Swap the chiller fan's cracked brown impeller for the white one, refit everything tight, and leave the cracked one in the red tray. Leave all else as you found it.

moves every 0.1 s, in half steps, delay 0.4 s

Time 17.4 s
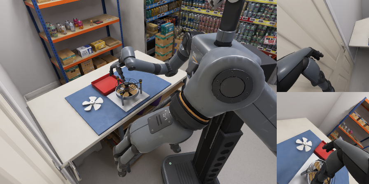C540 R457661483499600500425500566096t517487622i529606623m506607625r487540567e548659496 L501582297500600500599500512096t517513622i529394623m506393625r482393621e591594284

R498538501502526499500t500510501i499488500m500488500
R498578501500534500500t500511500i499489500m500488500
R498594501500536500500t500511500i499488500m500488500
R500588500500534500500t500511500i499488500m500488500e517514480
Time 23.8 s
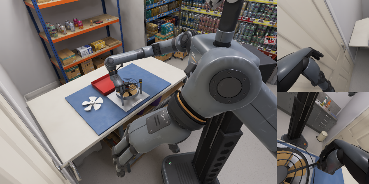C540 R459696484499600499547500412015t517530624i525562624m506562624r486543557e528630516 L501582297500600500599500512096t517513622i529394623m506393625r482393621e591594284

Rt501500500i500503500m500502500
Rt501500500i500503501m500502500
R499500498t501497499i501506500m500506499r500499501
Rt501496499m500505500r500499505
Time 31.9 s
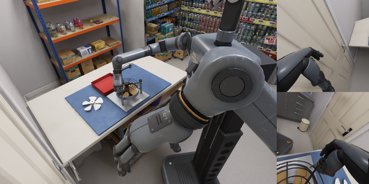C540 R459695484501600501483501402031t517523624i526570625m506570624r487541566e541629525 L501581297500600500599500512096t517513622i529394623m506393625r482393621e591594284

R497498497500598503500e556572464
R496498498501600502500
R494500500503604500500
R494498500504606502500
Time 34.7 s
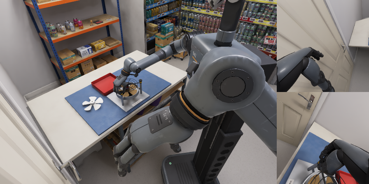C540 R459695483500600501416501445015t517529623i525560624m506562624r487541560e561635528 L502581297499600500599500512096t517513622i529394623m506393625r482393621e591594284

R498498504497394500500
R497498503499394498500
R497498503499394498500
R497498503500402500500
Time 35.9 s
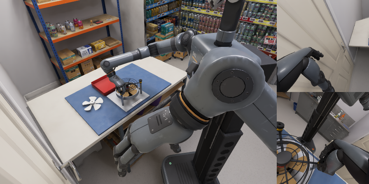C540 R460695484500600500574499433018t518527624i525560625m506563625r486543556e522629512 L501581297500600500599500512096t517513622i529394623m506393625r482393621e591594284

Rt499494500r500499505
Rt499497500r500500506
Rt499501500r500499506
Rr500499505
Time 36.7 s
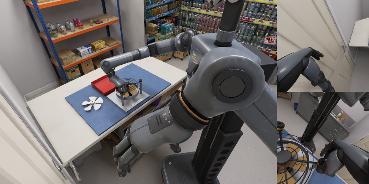C540 R459695484500600500575500434031t517522624i526570625m506570625r487541564e522629512 L501581297500600500599500512096t517513622i529394623m506393625r482393621e591594284

R502500499500576500500e549502544
R502500499500594500500
R502500499500602500500
R503500497500604500500
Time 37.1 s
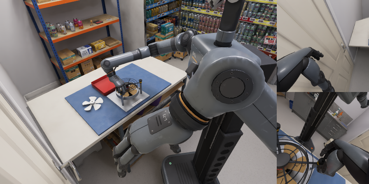C540 R459695483500600500566500425030t517523624i526570625m506570625r487541566e523629513 L501582296500600500599500512096t517513622i529394623m506393625r482393621e591594284

R502500496500604500500
R500502497500606500500
R499502496500600500500e572500525
R499500496501596502500e569532503
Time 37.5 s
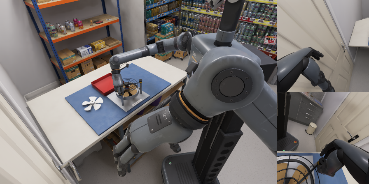C540 R459695484501600501502501400030t517523624i526570625m506570625r487541566e537629523 L501581297500600500599500512096t517513622i529394623m506393625r482393621e591594284

R499498496500596503500
R497498497500600503500e556576464
R495498497501600502500
R496500498503604500500
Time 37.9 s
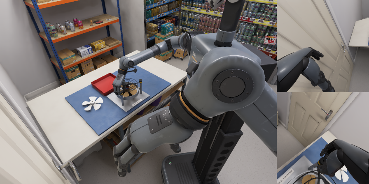C540 R459695484502600501433502426030t517523624i526570625m506570625r487541566e553628530 L501581297500600500599500512096t517513622i529394623m506393625r482393621e591594284

R496500501504606502500
R496498501504606502500
R497498500503604500500
R498498501503604500500t500501500i500499500m500499500
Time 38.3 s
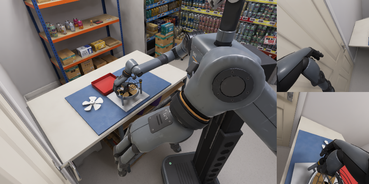C540 R458695484501600499400501491030t516523624i526570625m506570625r487541566e564643523 L502581297500600500599500512096t517513622i529394623m506393625r482393621e591594284

R498500501503592500500t500505500i500495500m500495500
R499500498503570500500
R500498500502542499500t500505500i499495500m500495500
R500498500502518499500t500499500i499495500m500495500
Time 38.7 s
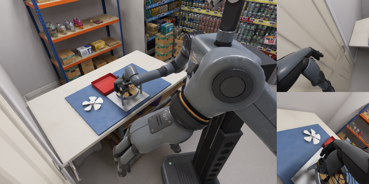C540 R458695484500600499423501564030t516523624i526570625m506570625r487541566e562658505 L501581297500600500599500512096t517513622i529394623m506393625r482393621e591594284

Ri499495500m500494500
Ri499494500m500500499
R502500499500482500500i499494500e508494522
R500500497500458500500t501503499i500498499m500497499
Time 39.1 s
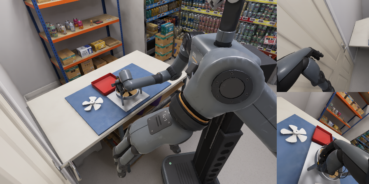C540 R458695484500600499458501591021t516527624i525564625m506565625r487541566e553663491 L501582296500600500599500512096t517513622i529394623m506393625r482393621e591594284

R503502497500432500500t501510498i500496498m500493499r500500499
R505502496500410500500t501516496i500494497m500491497r500500497
R506500498499398498500t501518495i499491497m500490496e546456590
R504500499497394500500r500500497
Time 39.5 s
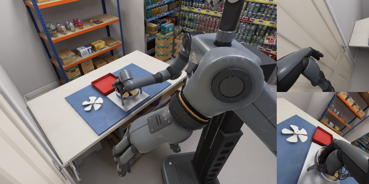C540 R458695484500600500451500587020t516525624i525559625m506565624r487541566e553663492 L501582297500600500599500512096t517513622i529394623m506393625r482393621e591594284

R504502499497396500500r500500497
R504502499497396500500r500500497
R506502500497398500500t500516495r500500497
R504502502497400500500
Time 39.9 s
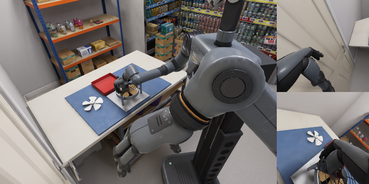C540 R458695484501600501411500546015t518529623i525559624m506562625r487541564e563657507 L501582297500600501599500512096t517513622i529394623m506393625r482393621e591594284

R504504502499402498500r500501497
R504502505499404498500
R502502506497402500500
R500500506497400500500r500501499
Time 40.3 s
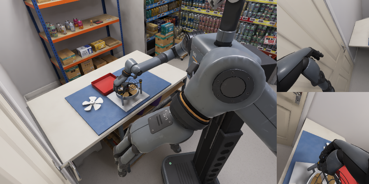C540 R458695483501600500408501462015t517529623i525559624m506562625r487541560e564641524 L501581297500600500599500512096t517513622i529394623m506393625r482393621e591594284

R498500504497396500500
R498500504497394500500
R495498504499394498500
R495498504500394500500
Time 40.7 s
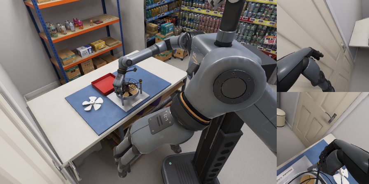C540 R459695483500600501457501410015t517529623i525559624m506562624r487542558e552628530 L502582296499600500599500512096t517513622i529394623m506393625r482393621e591594284

R497498503500404500500
R496498501500422500500
R496498501500446500500t500509498i500495499m500494498
R497498500500474500500t500501500i500499500m500499500
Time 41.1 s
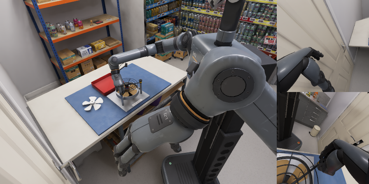C540 R460695484500600500533500405015t517529623i525559625m506562625r486542557e534629521 L502581297499600500599501512096t517513622i529394623m506393625r482393621e591594284

Rt500499500i500501500m500501500
Rt500499500i500501500m500502500
Rt499498499i500502499m500502499
Rt499498500i500502500m500502500
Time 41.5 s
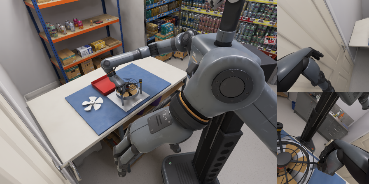C540 R460695484500600500574500433016t517528623i525559625m506562625r486542557e523629513 L501581297500600500599500512096t517513622i529394623m506393625r482393621e591594284

Rt499494500i501510499m500506500r500499503
Rt500496500i501511499r500498506
Rt500498501i501507500r500498506
Rt500501501i500501501r500499505
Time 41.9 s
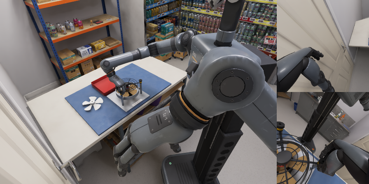C540 R459695484500600500575500433021t517526623i525562625m506565625r486542557e522629512 L501581297500600500599500512096t517513622i529394623m506393625r482393621e591594284

Rr500500504
R500500500t500501500i500499500
hold
Rr500500501
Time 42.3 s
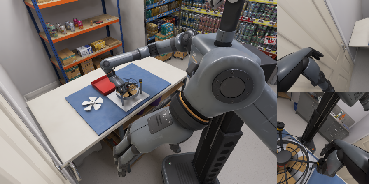C540 R459695484500600500575500433032t517522623i526572624m506570625r487540562e522629512 L501582297500600500599500512096t517513622i529394623m506393625r482393621e591594284

hold
R500500500500510500500
R502500499500532500500
R502500499500560500500
R502500499500584500500e556500549
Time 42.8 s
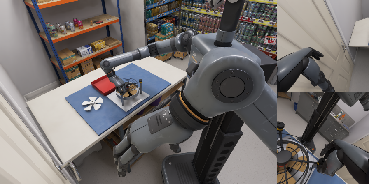C540 R459695484500600500575500433031t517523624i526571625m506571625r487540566e522629512 L501582297500600500599500512096t517513622i529394623m506393625r482393621e591594284

R502500499500598500500
R503500497500604500500
R502500496500606500500
R500500497500604500500
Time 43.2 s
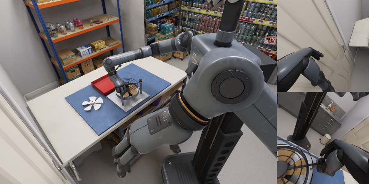C540 R459695483500600500550500413031t517523624i526571625m506571625r487540567e526629515 L501582296500600500599500512096t517513622i529394623m506393625r482393621e591594284

R500502497500604500500
R499502496500598500500e571516515
R498500494500596503500e568548493
R497500497500598503500
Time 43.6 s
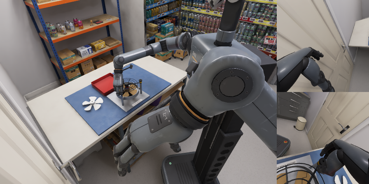C540 R459695484501600501475501403031t517523624i526571625m506571625r487540567e543629526 L501581297500600500599500512096t517513622i529394623m506393625r482393621e591594284

R497498497501598502500e551582455
R496498498501600502500
R494498500501604502500
R496498501504606502500
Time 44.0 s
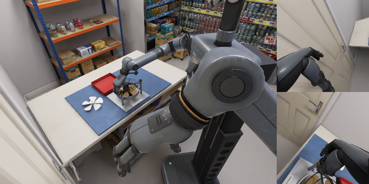C540 R459695483501600500416501446031t517523624i526571625m506571625r487540567e558632529 L501581297500600500599500512096t517513622i529394623m506393625r482393621e591594284

R496500501503606500500
R498500501503604500500
R498498501503600500500t500504500i500496500m500496500e448538413
R498498501504584499500t500506500i499495500m500494500
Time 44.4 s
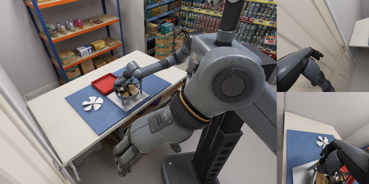C540 R458695484501600499402501519031t517523624i526571625m506571625r487540567e566649517 L502581297500600500599500512096t517513622i529394623m506393625r482393621e591594284

R500500500503562497500i499495500
R500500500502532499500t500500499i499494500m500494500
Rt500499500i499494500m500494500
R500500500500502500500i499494500m500499500
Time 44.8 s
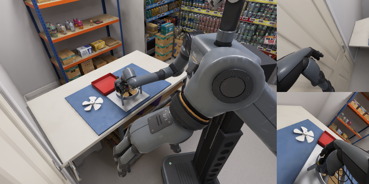C540 R458695484500600499441501581027t517525624i525569625m506569625r487540567e558661498 L501582297500600500599500512096t517513622i529394623m506393625r482393621e591594284

R502500499500496500500i499494500m500501499
R500500497500474500500t501507499i500497499m500496498
R502500496500448500500t501512497i500496498m500492497r500500497
R503500497500422500500t501515496i500495497m500491497e543476574
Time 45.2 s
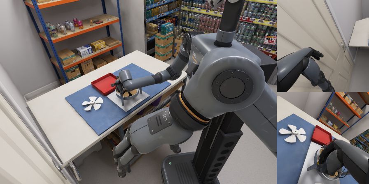C540 R458695484500600500459500591021t516525624i525562625m506563626r487540567e553663491 L501582297500600500599500512096t517513622i529394623m506393625r482393621e591594284

R503500497500404500500t501513497r500500497
R503500497497396500500t501513496i500494498m500491497r500500497
R503500497497396500500t500515496i499493498m500490497r500500497
R505502496498396501500t500517495i499492498m500489496r500500497e514426589
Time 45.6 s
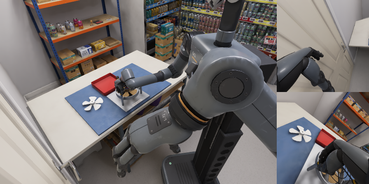C540 R458695484501600500436500577017t517528624i525560625m506563625r487540565e556662495 L501582296500600500599500512096t517513622i529394623m506393625r482393621e591594284

R505502496497396500500t500516495i499492497r500500497
R504502499497396500500
R504502502497400500500r500501497
R503502503499404498500e444428530
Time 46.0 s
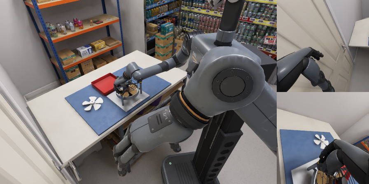C540 R458695484501600501401501511016t518529623i525560624m506563625r487540561e565653513 L501581297500600500599500512096t517513622i529394623m506393625r482393621e591594284

R501502504499406498500
R500500503499402498500r500501499
R500498503499398498500
R498498504496396498500
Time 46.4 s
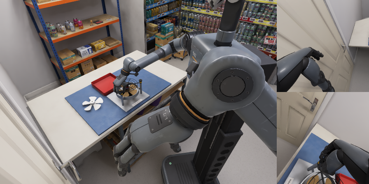C540 R459695483500600501421500439015t517529623i525559624m506563625r487541558e560633529 L501581297499600500599500512096t517513622i529394623m506393625r482393621e591594284

R497498503497394500500
R497498503500394500500
R497498503502396499500t499516495i500494498r500501500
R496498501502410499500
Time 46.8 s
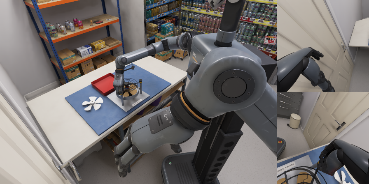C540 R459695483500600501482501402015t518529623i525559624m506562625r487542557e546628528 L502581297499600500599501512096t517513622i529394623m506393625r482393621e591594284

R497498500502430499500t498514496m500491496
R497496500502458499500t499506499i500497500m500496499
Rt500499500i500500499m500501500r500499500
Rt500499500i500501500
